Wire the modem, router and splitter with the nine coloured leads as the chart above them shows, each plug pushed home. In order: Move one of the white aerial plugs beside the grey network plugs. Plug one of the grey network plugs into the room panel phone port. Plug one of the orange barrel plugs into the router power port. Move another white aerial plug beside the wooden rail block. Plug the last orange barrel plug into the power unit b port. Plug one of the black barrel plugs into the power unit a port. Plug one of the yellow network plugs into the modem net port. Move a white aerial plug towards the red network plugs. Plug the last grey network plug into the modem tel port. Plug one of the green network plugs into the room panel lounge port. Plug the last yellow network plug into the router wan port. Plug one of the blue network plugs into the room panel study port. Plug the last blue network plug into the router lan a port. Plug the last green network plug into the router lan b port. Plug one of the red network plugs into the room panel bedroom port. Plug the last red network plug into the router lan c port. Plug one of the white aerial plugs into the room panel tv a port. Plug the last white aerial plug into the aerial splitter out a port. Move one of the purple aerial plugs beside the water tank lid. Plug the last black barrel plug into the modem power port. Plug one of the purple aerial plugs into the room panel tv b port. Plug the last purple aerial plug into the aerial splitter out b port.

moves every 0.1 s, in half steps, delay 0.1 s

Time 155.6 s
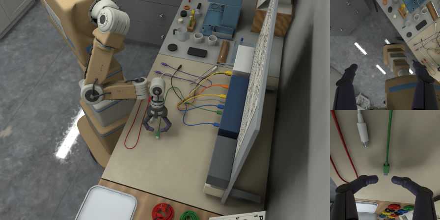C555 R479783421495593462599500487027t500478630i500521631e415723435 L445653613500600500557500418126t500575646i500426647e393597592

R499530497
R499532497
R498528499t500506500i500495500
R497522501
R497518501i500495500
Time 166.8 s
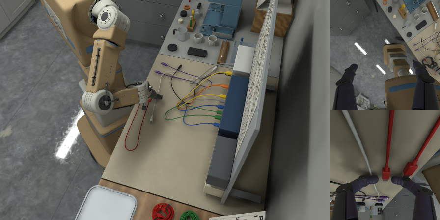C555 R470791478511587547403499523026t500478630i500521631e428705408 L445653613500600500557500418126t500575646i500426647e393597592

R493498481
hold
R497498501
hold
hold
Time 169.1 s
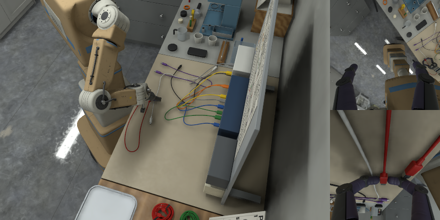C555 R469792476512588547403500524015t500480628i500512629e426703408 L444653613500600500557500418126t500575646i500426647e393597592

R502484504i500497502
R504462505501502498500i500496501
R511434490501512498500t500506499i500495497
R519420469500524500500t500514495i500485490e477448477
R526426446503534499500t500519490i500478482e433466506
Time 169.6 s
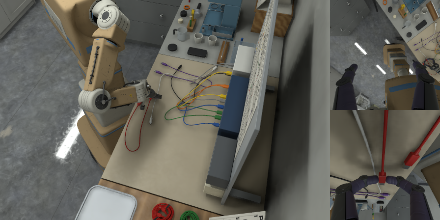C555 R470784475514588546404500528012t500480630i500508631e427699405 L445653613500600500557500418126t500575646i500426647e393597592

R530444424505542499500t500519489i500476480e399494539
R526452411508544495500t500519488i500474479e397506557
R525456405510542492500t500519489e418504553
R529460403510542492500e443510547
R532464402509544494500e466524545
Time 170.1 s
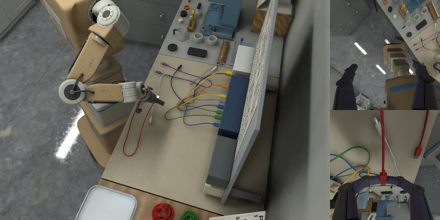C555 R478769455532584543419500559009t500483630i500509631e406695413 L444653613500600500557500418126t500575646i500426647e393597592

R533472403504546498500e486536538
R536478407500546500500e504532521
R539486409496548502500e514518499
R544494409495550504500e524510487
R551504416497550505500e536514482
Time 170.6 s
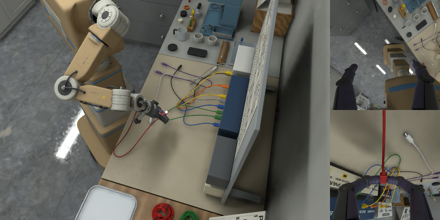C555 R489763429549583528451500587009t500484630i500509631e403701420 L445653613500600500557500418126t500575646i500426647e393597592

R558512420497550505500e546520481
R562520430497548505500e556528485
R567528436497548505500
R573534442499548506500
R582536447499546506500
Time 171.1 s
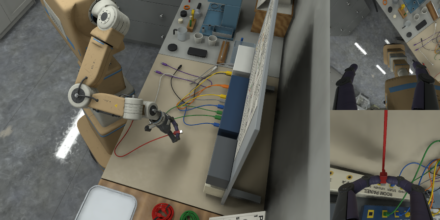C555 R505767408552586504493499600009t500484630i500509631e416707415 L445653613500600500557500418126t500575646i500426647e393597593

R588538455499542506500
R587538464497536505500e598518492
R576534471496524502500
R560528478497514501500
R536516487498508499500
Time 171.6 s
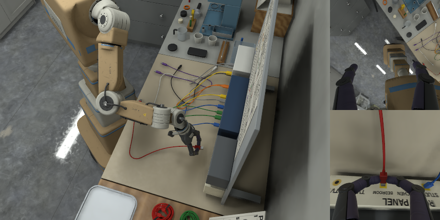C555 R527778396546588488527500596009t500484630i500509631e440712413 L445653613500600500557500418126t500575646i500426647e393597592

R514506497
R503500502
hold
hold
hold
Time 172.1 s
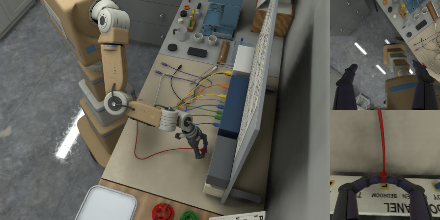C555 R533781394546588486530500595009t500484630i500509631e445713413 L445652613500600500557500418126t500575646i500426647e393597593

hold
R502498501502498504500
R504498500506498509500
R508498502509498512500
R508496502509498512500
R507496500
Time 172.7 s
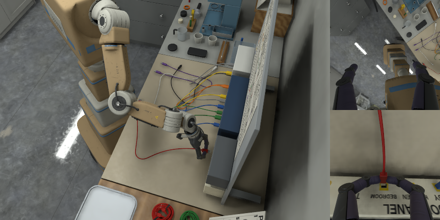C555 R534782395541590489529498596009t500484630i500509631e451711412 L445653613500600500557500418126t500575646i500426647e393597592

R508494498502500504500
R507496497
R507496497
R508496498
R509496496
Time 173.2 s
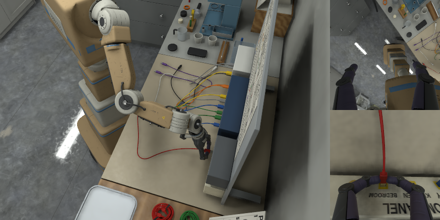C555 R536781394538592492528497596009t500484630i500509631e457709411 L445652613500600500557500418126t500575646i500426647e393597593

hold
R505496499
hold
hold
R505496499i500473477
R508496498
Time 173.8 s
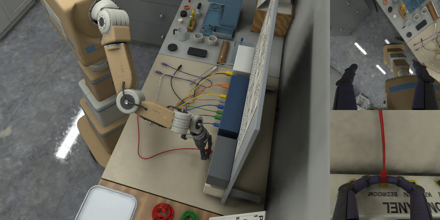C555 R537781394537592492529497596009t500484630i500509631e458709411 L445653613500600500557500418126t500575646i500426647e393597592

R509496496
R511496497
R514496497
R518496494
R520494494i500473479
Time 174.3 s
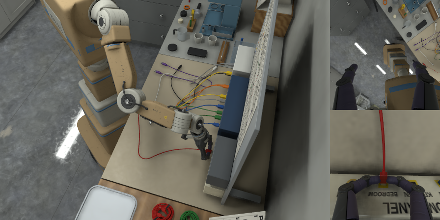C555 R538782394537593492529497596009t500484630i500509631e459709411 L444653613500600500557500418126t500575646i500426647e393597592

R523494493
R523496493
R516498496
hold
hold
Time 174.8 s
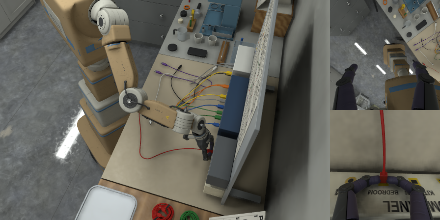C555 R539781393537593492529497596009t500484630i500510631e461708411 L444653613500600500557500418126t500575646i500426647e393597592

hold
R507496497
R499498497t500514492i500479485
R498498499t500505498i500492496
Rt500499500i500501500
Rt500497500i500503500
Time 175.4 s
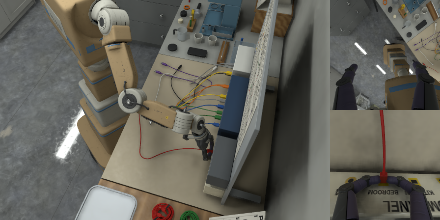C555 R539781393538592492529497596009t500484630i500510631e460708411 L445653613500600500557500418126t500575646i500426647e393597592

Rt500494500i500504500
Rt500493500i500510499
Rt500496501
Rt500498501i500505500
R496494500499500502500
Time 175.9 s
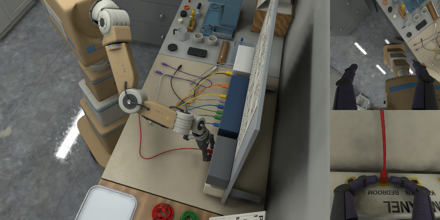C555 R540782393538592492529497596025t500476630i500519630e460708411 L445653613500600500557500418126t500575646i500426647e393597592

R489484503496500502500t500501500
R482468506495498501500i500501500
R470454510496492500500t500502500
R458446514497484498500
R437442523499472497500i500501500
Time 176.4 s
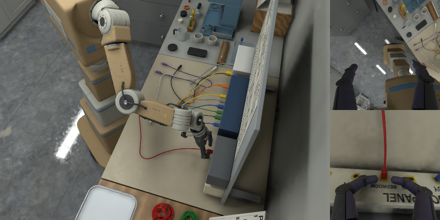C555 R536776394537592490526500596027t500477630i500520631e456707410 L445653613500600500557500418126t500575646i500426647e393597593

R419444530499460497500e418462469
R408452535501452498500e408450467
R406464539503448499500e413462485
R405472541503446499500e417474498
R407476542503446499500e424478505
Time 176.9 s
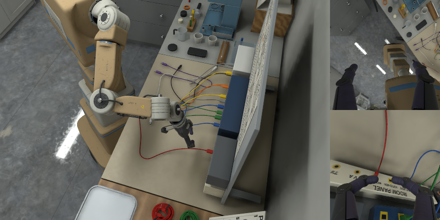C555 R516763402541591503491501600027t500478630i500521631e435700404 L444653613500600500557500418126t500575646i500426647e393597593

R411480546503444499500
R418486551503442499500
R427496558502442501500
R436504566501440503500e475470494
R450514578500440504500e497474489
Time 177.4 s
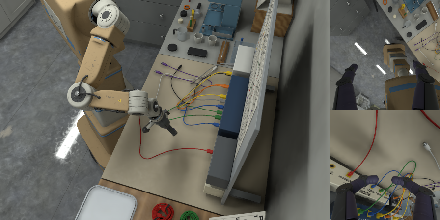C555 R494760415534591522444501583027t500478630i500521631e418694406 L445653613500600500557500418126t500575646i500426647e393597593

R465524584497440505500
R477532591495442504500
R482538592495446504500
R472538593498452503500e538520495
R455534592502458501500e519514500
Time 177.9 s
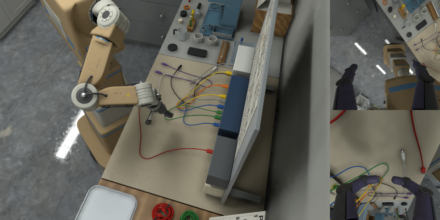C555 R484768438516593532409501542027t500478630i500521631e423694404 L445653613500600500557500418126t500575646i500426647e393597593

R433530588505468499500e482516515
R416526580511476497500e442522533
R405522571514482497500e416526554
R405522564515482498500e410522562
R429530548514480499500e443518547
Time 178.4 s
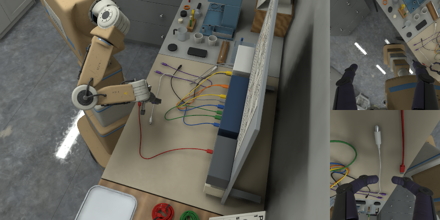C555 R466776460507591541401500515027t500478630i500521631e414700411 L445653613500600500557500418126t500575646i500426647e393597592

R453536530510480499500
R478524513504486500500
R493510503502492501500
hold
hold
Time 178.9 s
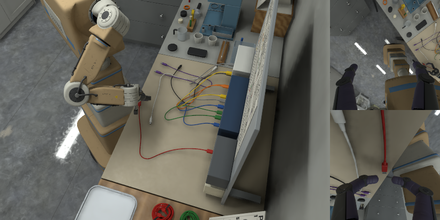C555 R455783468501588548400500501027t500478630i500521631e408703418 L445653613500600500557500418126t500575646i500426647e393597592

R497498501
hold
R497500501
R498514503
R500528507
R500532507500502500500
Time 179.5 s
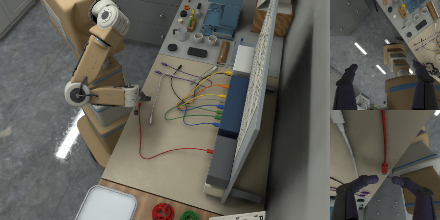C555 R455785468500588548400500500027t500478630i500521631e408704419 L445653613500600500557500418126t500575646i500426647e393597592

R498526503
R497514501
R498504499501500498500
hold
R497498501500500500500
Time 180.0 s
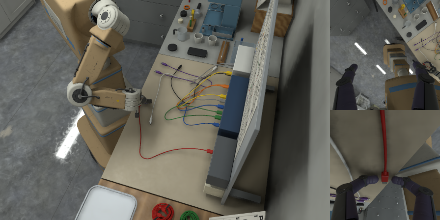C555 R455791469501587549400500501027t500478630i500521631e408708421 L445653613500600500557500418126t500575646i500426647e393597592

hold
hold
R499506502
R499516502t500505500i500495500
R497514501
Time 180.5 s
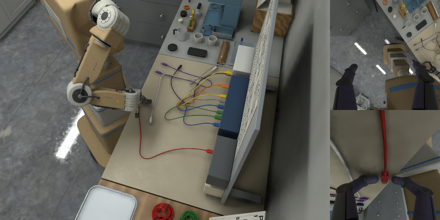C555 R455791469501587549400500501026t500479630i500521630e408708421 L445653613500600500557500418126t500575646i500426647e393597592

Rt500503501
Ri500497502
Rt500501502i500497502
Rt500502502
Rt500497502i500497502
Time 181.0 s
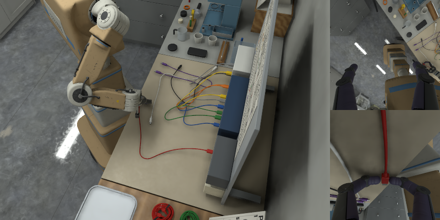C555 R455792469501587549400501501016t500483628i500515629e408708422 L444653613500600500557500418126t500575646i500426647e393597592

hold
Ri500497502
Rt500499502i500502502
Rt500506499i500493497
Rt500513495i500483491
Rt500516492i500477485
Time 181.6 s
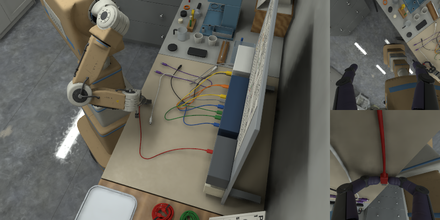C555 R455792469501587549400501501014t500483627i500513628e408708422 L444653613500600500557500418126t500575646i500426647e393597592

Ri500479487
Rt500515493i500478486
hold
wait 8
R496504500499502502500
R497482498499506502500
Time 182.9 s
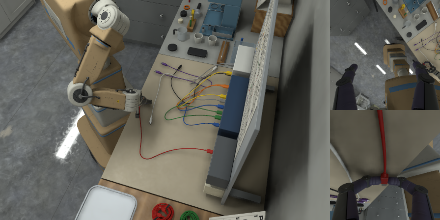C555 R456792469501587549400501501010t500485627i500512627e408708422 L444653613500600500557500418126t500575646i500426647e393597592

R500456496500510500500
R525430485503522499500t500513492i500478485
R554422470503534499500t500510494i500482488
R577432458502536501500t500512493i500479486
R592442449503536499500t500513491i500477484e542486462
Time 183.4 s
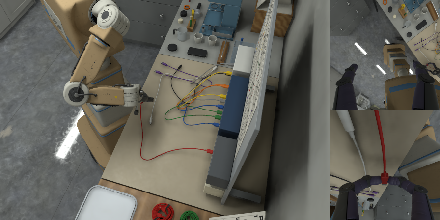C555 R461780466508587548401500517010t500486628i500512629e407702417 L444653613500600500557500418126t500575646i500426647e393597592

R594452445501540498500t500514491i500476483
R589454442501544498500t500516490i500474482
R585452442501548498500
R575452443501552498500
R569452441501556498500t500515491i500476483
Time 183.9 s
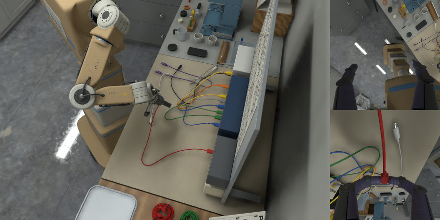C555 R486767451526587542415500553010t500486629i500512629e417698408 L445653613500600500557500418126t500575646i500426647e393597592

R564454441501558498500t500516490i500476482
R563456440499560497500i500475481
R561460439499560497500
R561462434498560499500
R563464431500560500500t500515491i500476483
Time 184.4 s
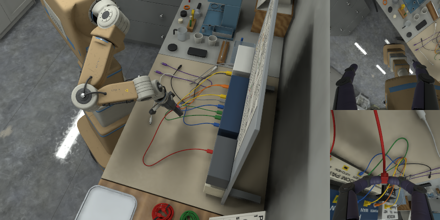C555 R505756434544586523454500589009t500486629i500512630e422695405 L445653613500600500557500418126t500575646i500426647e393597592

R564468429500558500500t500516490i500476482
R565472427497556501500t500517489i500475480
R570480428499554502500
R573488430499552502500
R566502446499544502500
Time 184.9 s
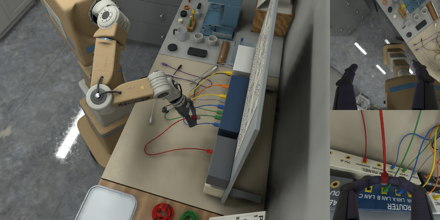C555 R524749414549587499505499600009t500486629i500512630e439690399 L445653613500600500557500418126t500575646i500426647e393597593

R554512465497534501500
R535512481497520501500
R513506494
R500500500498502499500t500515490i500476482
Rt500512493i500480487
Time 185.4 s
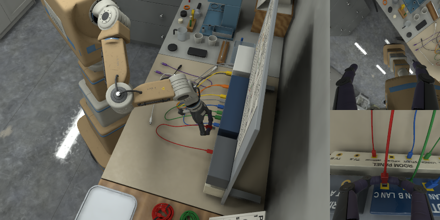C555 R536751405546588486530500595009t500486629i500512630e453688399 L445653613500600500557500418126t500575646i500426647e393597593

Rt500508496i500486491
Rt500507496i500487492
hold
R503498499503498499500
R510500499505496499500
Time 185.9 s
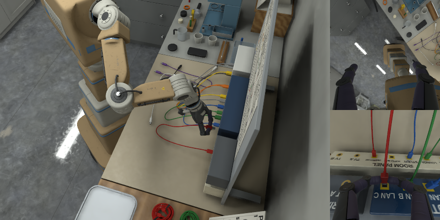C555 R536751405546588485530500595010t500485629i500512630e453688399 L445653613500600500557500418126t500575646i500426647e393597593

R511498497e507510504
R508496498e510514506
R509496496e510514506
R511496497e513508506
R508496498e511504505
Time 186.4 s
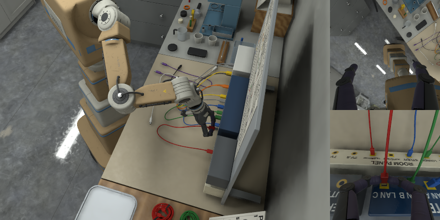C555 R539752404547588488528498596010t500485629i500512630e455691400 L445653613500600500557500418126t500575646i500426647e393597592

R507496497t500508496i500486491
R507496497t500510495i500483489
R507496497t500512494i500481487
R505496499t500514492i500479485
R507496497t500515491i500476483
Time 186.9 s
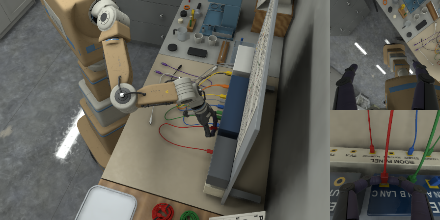C555 R541752404546588488528498596010t500485629i500512630e457691400 L445653613500600500557500418126t500575646i500426647e393597593

R509496496t500517490i500474480
R512496496
R515496495t500516490
R518496494
R516496496
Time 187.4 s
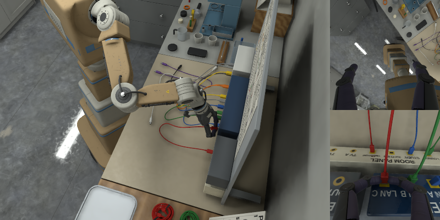C555 R542751403546588488528498596010t500486629i500512630e458691401 L444653613500600500557500418126t500575646i500426647e393597593

R515496495i500475482
hold
hold
hold
R507496497
R500498500t500513493i500480488
